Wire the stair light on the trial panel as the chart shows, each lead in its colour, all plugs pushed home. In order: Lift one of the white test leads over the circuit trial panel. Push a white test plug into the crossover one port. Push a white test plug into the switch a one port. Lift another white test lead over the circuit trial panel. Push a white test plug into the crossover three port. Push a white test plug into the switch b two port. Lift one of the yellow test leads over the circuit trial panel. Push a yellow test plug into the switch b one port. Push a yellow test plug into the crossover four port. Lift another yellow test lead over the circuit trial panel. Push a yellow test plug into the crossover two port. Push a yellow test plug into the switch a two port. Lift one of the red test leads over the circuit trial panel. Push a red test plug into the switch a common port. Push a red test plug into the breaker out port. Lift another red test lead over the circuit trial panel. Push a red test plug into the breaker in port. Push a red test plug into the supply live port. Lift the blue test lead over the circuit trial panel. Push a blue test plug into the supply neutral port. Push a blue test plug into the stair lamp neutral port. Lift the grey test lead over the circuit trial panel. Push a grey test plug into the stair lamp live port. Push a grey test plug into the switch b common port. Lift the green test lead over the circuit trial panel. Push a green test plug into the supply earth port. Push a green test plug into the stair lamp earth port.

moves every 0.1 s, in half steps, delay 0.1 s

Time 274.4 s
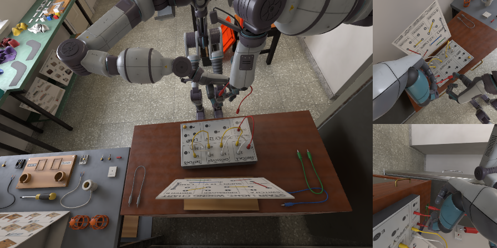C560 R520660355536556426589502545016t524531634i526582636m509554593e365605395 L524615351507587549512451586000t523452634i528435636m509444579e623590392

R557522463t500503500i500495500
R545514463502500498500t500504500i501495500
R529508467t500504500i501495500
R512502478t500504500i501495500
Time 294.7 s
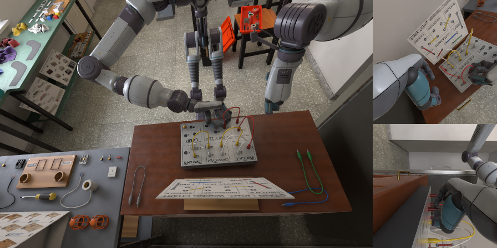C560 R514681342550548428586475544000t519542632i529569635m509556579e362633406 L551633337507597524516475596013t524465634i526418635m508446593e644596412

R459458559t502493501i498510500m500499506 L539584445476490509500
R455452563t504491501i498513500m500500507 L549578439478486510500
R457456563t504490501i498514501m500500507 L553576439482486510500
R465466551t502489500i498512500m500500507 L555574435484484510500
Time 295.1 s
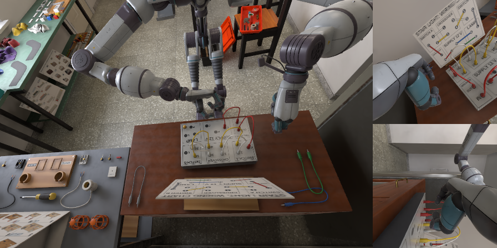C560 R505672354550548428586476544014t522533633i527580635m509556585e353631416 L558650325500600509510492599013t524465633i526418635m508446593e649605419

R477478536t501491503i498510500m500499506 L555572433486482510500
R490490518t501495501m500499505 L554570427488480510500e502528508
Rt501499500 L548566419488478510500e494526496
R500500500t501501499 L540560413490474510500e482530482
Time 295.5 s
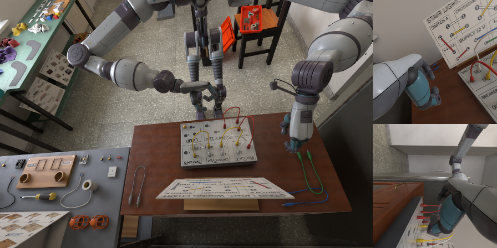C560 R501668361550548428586475544029t524523634i525592635m509555592e346628424 L569664310493600500498500600013t524465633i526418635m508446593e651612423

Rt500501499 L532556409492470510500e471534467
L520546402494468510500e457532451
L510540398496464508500e445530441
L502534394498462508500e435528433
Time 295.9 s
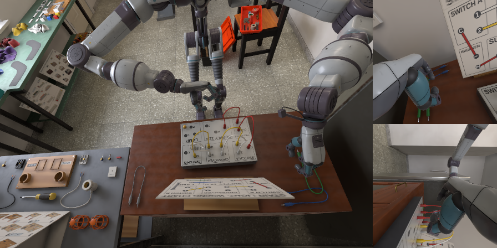C560 R501668361550548428586475544028t524525633i524592635m509554593e346628424 L575674291486599494477502597013t524465633i526418635m508446593e645618416

L498538398498464508500e429528432
L498560418500470506500e435532445
L499574442498478504500e445534459
L501576470498488502500
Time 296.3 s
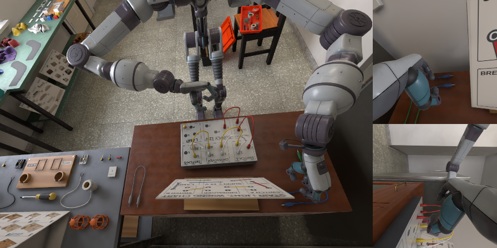C560 R501668360550548428586475544028t524525633i524592635m509554593e346628424 L574684272482598492455499590013t524465633i526418635m508446593e631623403

L502556490
L502530500
hold
hold
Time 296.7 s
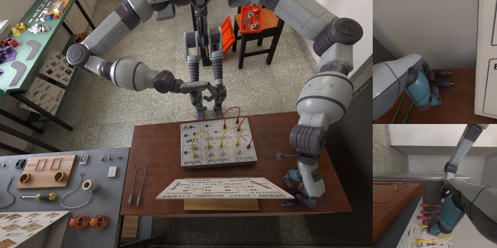C560 R501668361550548428586475544028t524525633i524592635m509554593e346628424 L575694270481598490452500588013t524465633i526418635m508446593e627629401

hold
L500502498500498500500
L498504496500490500500
L496506496500482500500
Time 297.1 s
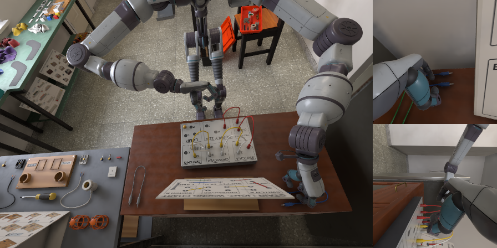C560 R501668361550548428586475544028t524525633i524592635m509554593e346628424 L575694269482598490451500587013t524465633i526418635m508446593e626629401

L492506496498478500500
L492506494498480500500
L496508496500486500500
L498512500
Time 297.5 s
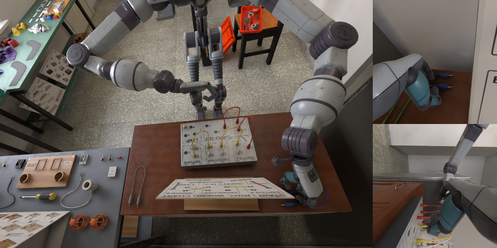C560 R501668361550548428586475544028t524525633i524592635m509554593e346628424 L573695268483598486440500580013t524465633i526418635m508446593e623631399

L500512500
L500512500
L500512500
L500514500
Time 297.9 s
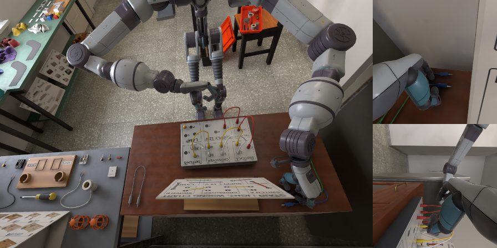C560 R501668361550548428586475544028t524525633i524592635m509554593e346628424 L573698268483598487438500579013t524465633i526418635m508446593e622632398

L500500500
hold
hold
hold
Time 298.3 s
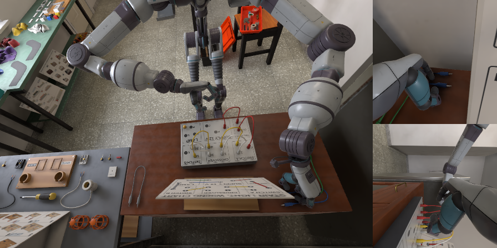C560 R501668361550548428586475544028t524525633i524592635m509554593e346628424 L573698268483598487438500579013t524465633i526418635m508446593e622633398

hold
hold
Li500501500
Lt500496500i500504500
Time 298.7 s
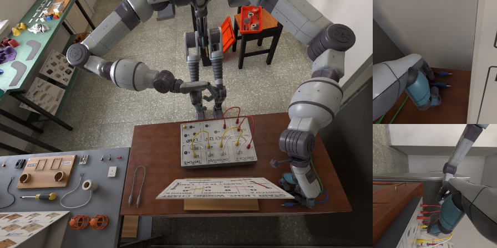C560 R501668361550548428586475544028t524525633i524592635m509554593e346628424 L573698268483598487438500579013t524465633i526418635m508446593e622633398

L500502500t500495500i500505500
Li500505500
L500502500i500505500
Li500505500
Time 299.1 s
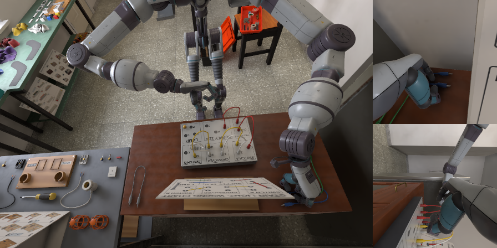C560 R501668361550548428586475544028t524525633i524592635m509554593e346628424 L573698268483598487438500579006t524461633i526424635m508446593e622633398

L500504500t500499500i500505500
Lt500497500i500505500
Lt500496501i500505500
L500502500i500505500
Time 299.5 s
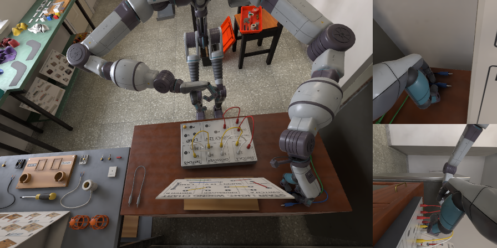C560 R501668361550548428586475544028t524525633i524592635m509554593e346628424 L573698268483598486438500579001t524459633i527430635m508446593e622633398

Lt500496501i500505500
Lt500496500i501505499
L502504498t500501500i501505499
Lt501497499i501504498
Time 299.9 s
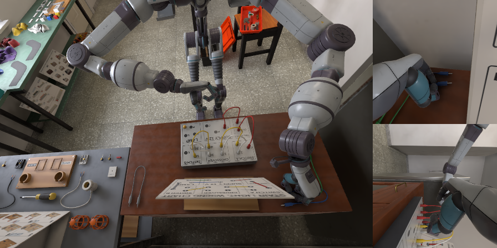C560 R501668361550548428586475544028t524525633i524592635m509554593e346628424 L573698268483598487439500579000t524455633i528434636m508446593e622633398

Lm500500498
Lt500496499i500503498m500500497
Lm500500497
Lm500500498
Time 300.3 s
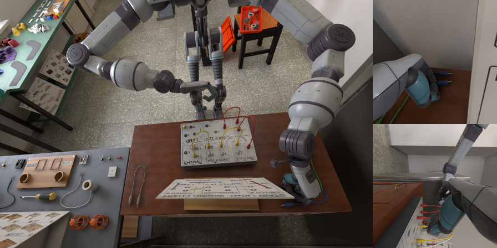C560 R501668361550548428586475544028t524525633i524592635m509554593e346628424 L573698268483598487439500579000t524455633i528436635m508446590e622633398

L500490500
L500476500500502498500m500500499
L498470504500512496500
L494476512500526494500t501496499i501504498m500500498
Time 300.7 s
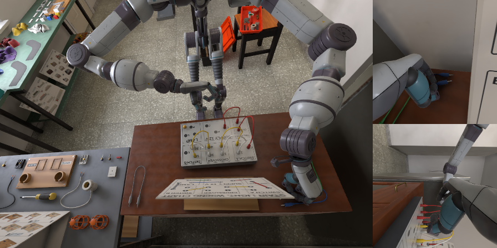C560 R501668361550548428586475544028t524525633i524592635m509554593e346628424 L573695268484598487440501580000t524455633i528436635m508445589e622632398

L492488518502534494500t501495498m500500497
L494494518502534494500i501505497m500500496
L494500516502534494500e520486512
L492500514502536492500t500497499i500504498e518484510
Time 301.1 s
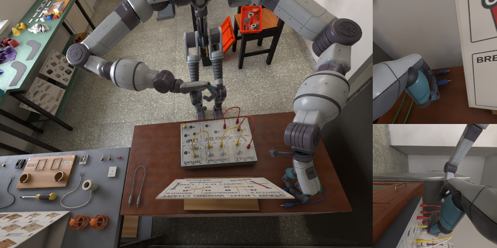C560 R501668361550548428586475544028t524525633i524592635m509554593e346628424 L572693272486599491459503591000t524454633i528436635m508445585e626630401

L492498516500536492500i501504498m500500501e518486510
L492500518500534494500
L492500518502534494500m500500502
L492500516502534494500
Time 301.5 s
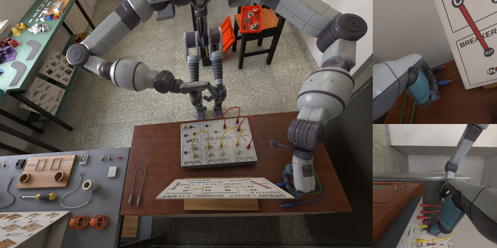C560 R501668361550548428586475544028t524525633i524592635m509554593e346627424 L570693275491599494484504599000t524454633i528436636m508445586e630627403

L492500516502536494500m500500502
L492500516502536494500
L492500516502534492500
L492500516502534492500
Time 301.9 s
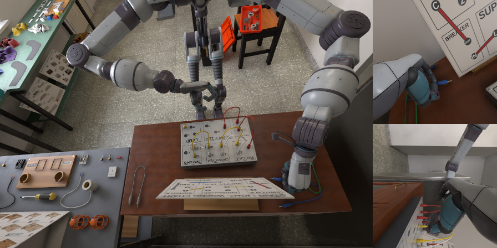C560 R501668361550548428586475544028t524525633i524592635m509554593e346628424 L568693279495600497509503600000t524454633i528436636m508446588e632626404

L492506516502530494500e504490500
L494516512502524496500e502494500
L498522508502514498500
L500524502m500500499
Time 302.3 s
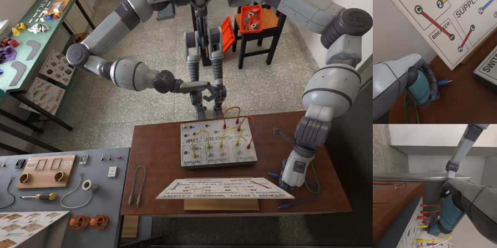C560 R501668361550548428586475544028t524525633i524592635m509554593e346628424 L567695282500600499529501596000t524454633i528436636m508445588e633624405

L500516500
hold
Lm500500499
hold
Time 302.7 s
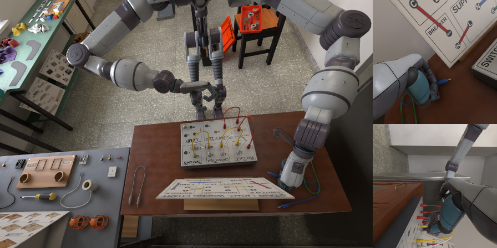C560 R501668361550548428586475544028t524525633i524592635m509554593e346628424 L567698282500600499530501595000t524455633i528436636m508445587e632625405

Lt500496498
Lt500498498i500501498
L500498502t500503499i499493499m500500503
Lt500507500i498486500
L500496500t500508501i498486501
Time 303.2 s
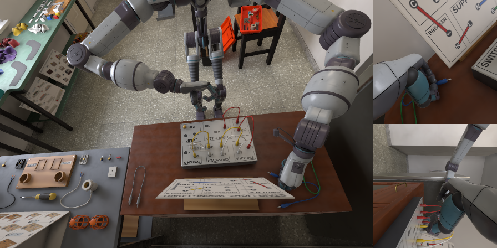C560 R501668361550548428586475544028t524525633i524592635m509554593e346628424 L567698282500600499530501595000t524455633i528434635m509446587e633625405

L500488500m500500503
L500474500
L516466496500492502500m500500503
L536470493500480502500
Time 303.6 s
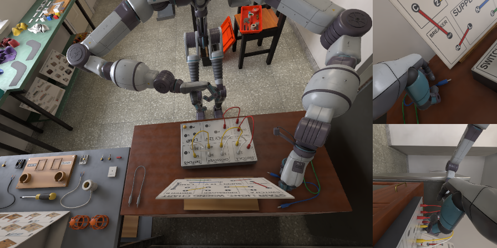C560 R501668361550548428586475544028t524525633i524592635m509554593e346628424 L567695282500600499530501596009t524463633i526420636m509446591e633624405

L554480489500472500500
L560492487500468500500e510488506
L564500485500468500500
L564502487500468498500
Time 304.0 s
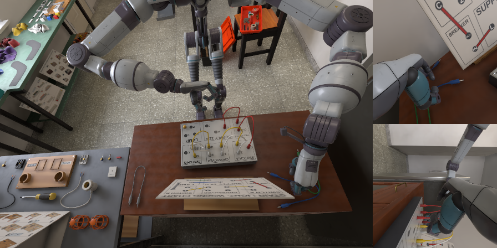C560 R501668361550548428586475544028t524525633i524592635m509554593e346628424 L577690280499600499512501599009t524463634i526420636m509446592e636622407

L548510491500474498500
L524518495
L506518498500496500500
L502510500
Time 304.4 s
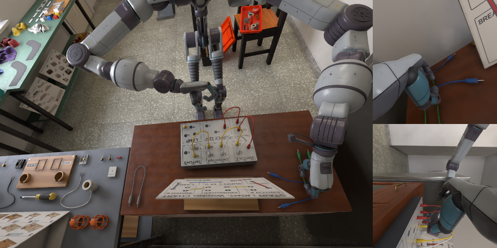C560 R501668361550548428586475544028t524525633i524592635m509554593e346627424 L586692278499600499495501600009t524463634i526420636m509446592e636623408

hold
hold
L500500500
L496502500500502498500
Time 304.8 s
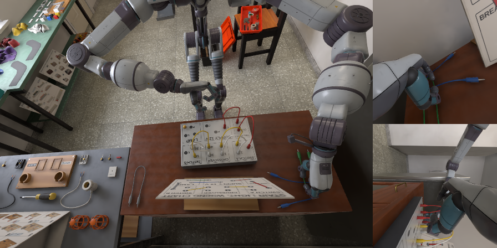C560 R501668361550548428586475544028t524525633i524592635m509554593e346627424 L587693278499600499494501600009t524463634i526420636m509446592e636623408

L494504500500504498500
L490504500500506500500
L490506500500508500500
L490506500500508500500
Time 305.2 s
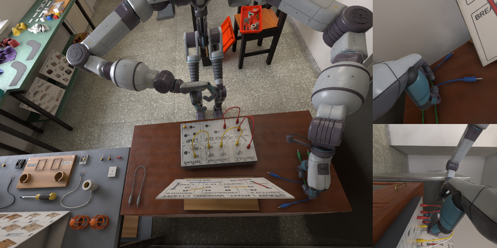C560 R501668361550548428586475544028t524525633i524592635m509554593e346628424 L585694278499600499498501600009t524463634i526420636m509446592e636623407

L492506500500508500500
L494506500500506500500
L496510500
L498512500
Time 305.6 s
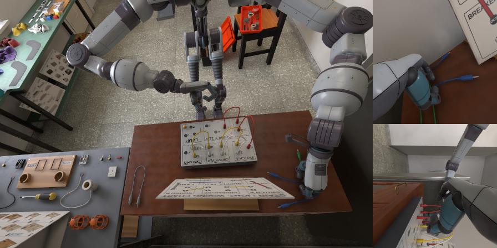C560 R501668361550548428586475544028t524525633i524592635m509554593e346627424 L584696278500600499502501600009t524463634i526420636m509446592e635624407

L500512500
L500512500
L500512500
L500500500
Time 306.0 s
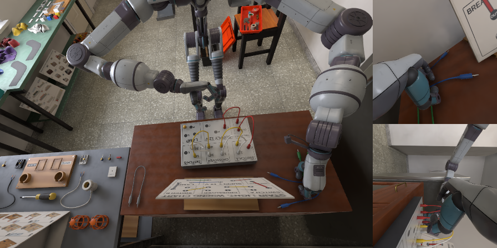C560 R501668361550548428586475544028t524525633i524592635m509554593e346627424 L584698278500600499502501600009t524463634i526420635m509446592e635625407

hold
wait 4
Lt500499500i500501500
Lt500495500i500504500
Li500505500
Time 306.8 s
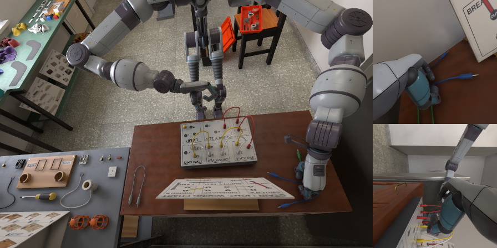C560 R501668361550548428586475544028t524525633i524592635m509554593e346627424 L584698278500600499502501600009t524462634i526421635m509446593e635625407

Li500505500
Lt501497500i501505500
Lt500498500i500505500
Lt500497500i501505500
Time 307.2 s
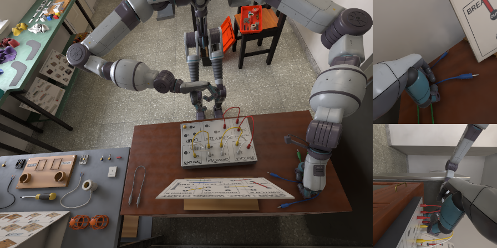C560 R501668361550548428586475544028t524525633i524592635m509554593e346627424 L584698278500600499502501600001t524457634i527427636m509446593e635625407

Lt500496500i501505500
Lt500496500i501505500
Lt500496500i500504500
L500502500t500496500
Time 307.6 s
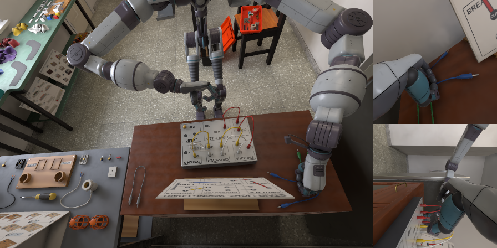C560 R501668361550548428586475544028t524525633i524592635m509554593e346627424 L584698278500600499502501600000t524453634i528433636m509446593e635625407

Lt500500499
Lt501495497i501505497m500500499
Lt501489494i502511494m500500496
Lt502483491i503515490
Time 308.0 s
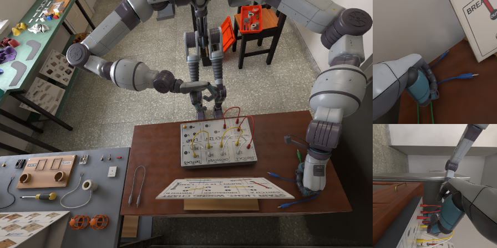C560 R501668361550548428586475544028t524525633i524592635m509554593e346627424 L584698278500600499502501600000t524452633i528435635m509446592e635625407

Li503516490m500500496
L498498500500498500500m500500496
L496492500500496500500i503516490m500500496
L492484500500492500500t502483490m500500496
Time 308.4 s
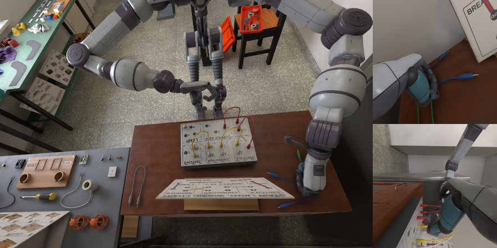C560 R501668361550548428586475544028t524525633i524592635m509554593e346627424 L584698278500600499502501600000t525451634i529435636m509445586e635625407

L490474500500488500500i503516489m500500496
L486464502500486500500m500500496
L482458502500484500500m500500496
L480450502500480500500m500499497
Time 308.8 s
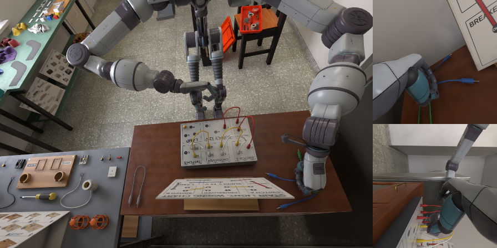C560 R501668361550548428586475544028t524525633i524592635m509554593e346627424 L581692279499600499493501600000t524451634i528435636m509445581e634624406

L478444504500478500500
L476436503500476498500e490472482
L476430503500476498500e488468480
L476422501500476500500e486468478
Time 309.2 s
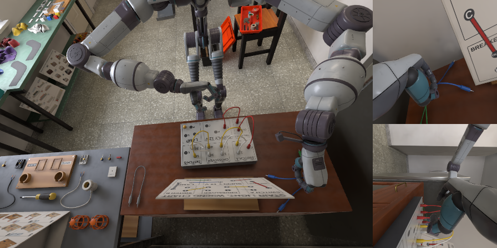C560 R501668361550548428586475544028t524525633i524592635m509554593e346628424 L577680279500600499477501597000t524451634i528435636m509444579e633621404

L478422502502476500500e484470478
L482422502502478498500e482470478
L484420502502480498500e482468480
L486418502502482500500e484468482
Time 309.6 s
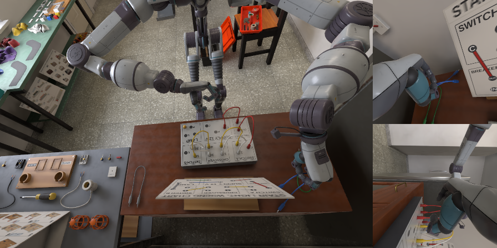C560 R501668361550548428586475544028t524525633i524592635m509554593e346628424 L573664280500600499461501592000t524451634i528435636m509444579e631614400

L488418502502484500500e484466482
L490424502500486498500e486468484
L492430500500488498500e486468484
L494440500502490500500e488474488
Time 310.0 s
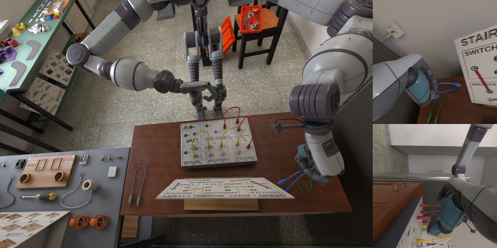C560 R501668361550548428586475544028t524525633i524592635m509554593e346627424 L570647280500600499451501587000t524451634i528435636m509444579e628608396

L496446500502492500500e490474490
L498452500500494500500
L498464500500494500500
L498470500500496500500
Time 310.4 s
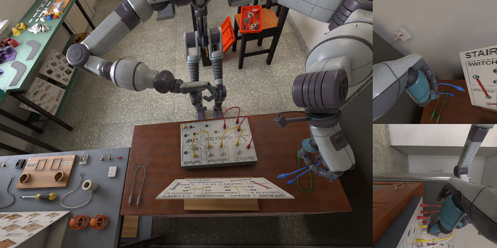C560 R501668361550548428586475544028t524525633i524592635m509554593e346628424 L570637281499600499446500584000t524451634i528435636m509444579e626603394

L498480500
L500488500502498498500
hold
hold
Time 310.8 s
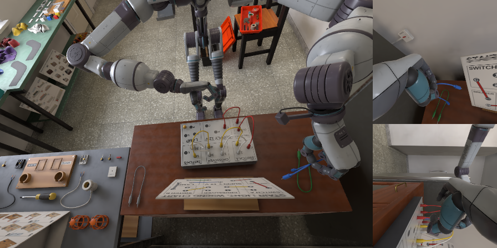C560 R501668361550548428586475544028t524525633i524592635m509554593e346628424 L569633281500600500445500583000t524451634i528435636m509444579e625601393

hold
hold
hold
hold
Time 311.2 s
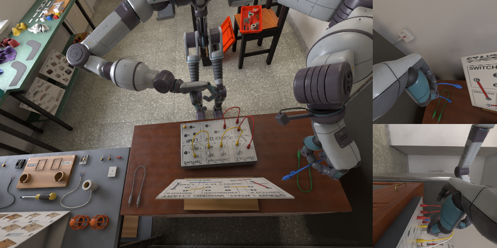C560 R501668361550548428586475544028t524525633i524592635m509554593e346628424 L569633281500600500445500583000t524451634i528435636m509444579e625601393

hold
hold
hold
hold
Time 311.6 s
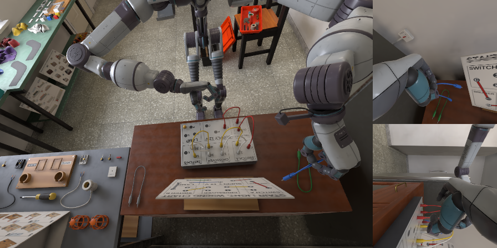C560 R501668361550548428586475544028t524525633i524592635m509554593e346628424 L569633281500600500445500583000t524451634i528435636m509444579e625601393

hold
hold
hold
hold
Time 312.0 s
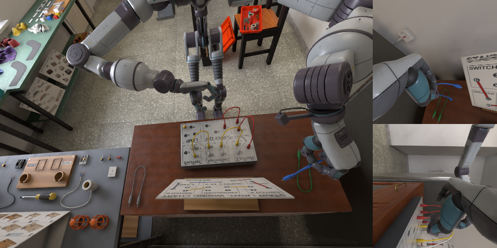C560 R501668361550548428586475544028t524525633i524592635m509554593e346628424 L569633281500600500445500583000t524451634i528435636m509444579e625601393

hold
hold
hold
hold
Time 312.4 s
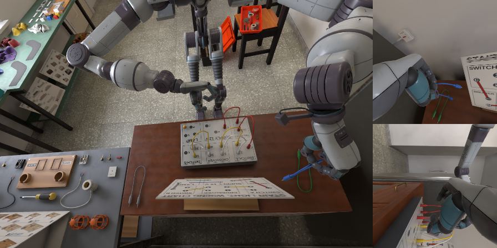C560 R501668361550548428586475544028t524525633i524592635m509554593e346628424 L569633281500600500445500583000t524451634i528435636m509444579e625601393

hold
hold
hold
hold
R498484506 L498492502
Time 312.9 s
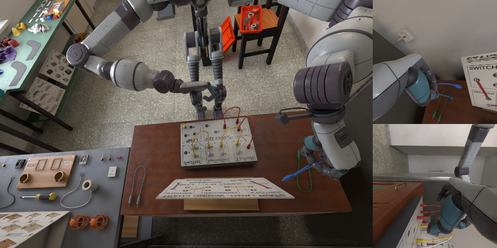C560 R501668361550548428586475544028t524525633i524592635m509554593e346628424 L569633281500600500445500583000t524451634i528435636m509444579e625601393

R496468514500498502500 L494482504
R492452520498496504500 L488468508500502502500
R489444524498496504500 L486460512
R489438526498496504500 L484450516502502500500e498474498
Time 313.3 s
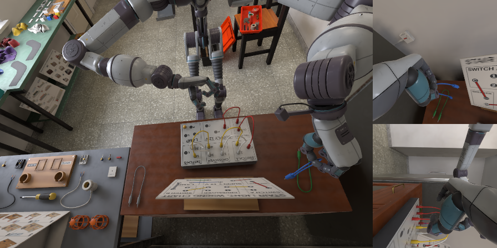C560 R500661364551548429586477546028t524525633i524592635m509554593e345623424 L568629282499600500445500584000t524451634i528435636m509444579e624599393

R491438526500494504500 L480442518502504500500e494468496
R491438524500494504500 L474430519502504502500e492464494
R491436524498494504500 L469420523504504502500
R489440526498494504500 L463416529506506502500
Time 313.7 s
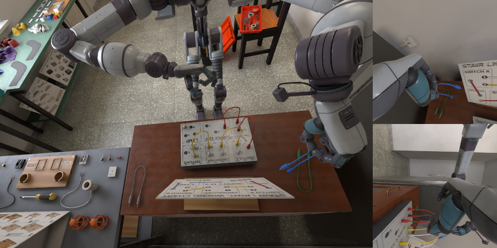C560 R498648369552549430585480549028t524525633i524592635m509554593e341610425 L563616286498600501447499585000t524451634i528435636m509444579e624593392

R486436522498494506500 L457404533504508502500
R484440518498492508500 L453408537504506502500e478452490
R482444512498490508500e490464522 L453418539506506500500e478454490
R478454502496486510500e490494522 L447424541506508502500e476456489
